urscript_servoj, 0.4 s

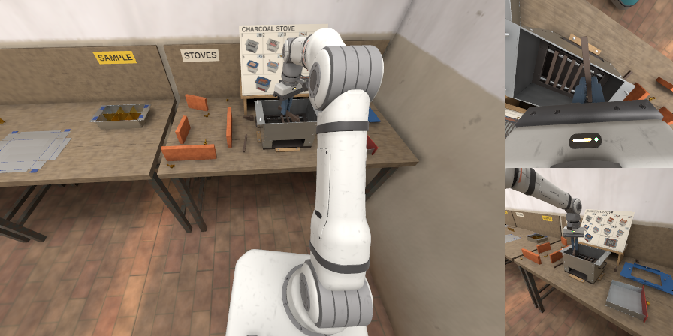R joints -8 38 72 0 71 -34, 688 88 203, -1 0 -100, -67 75 1, 9. Torso joints 469. Base. Camera -1 158 674, 62 6 -78, 10 -100 0
servoj([-0.1374, 0.6562, 1.2506, 0.0030, 1.2444, -0.5924])
rq_move(234)
set_torso([0.469])
set_base([0.000, 0.000, 0.0000])

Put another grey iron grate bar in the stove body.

servoj([-0.1540, 0.9059, 0.8905, 0.0042, 1.3470, -0.0744])
rq_move(254)
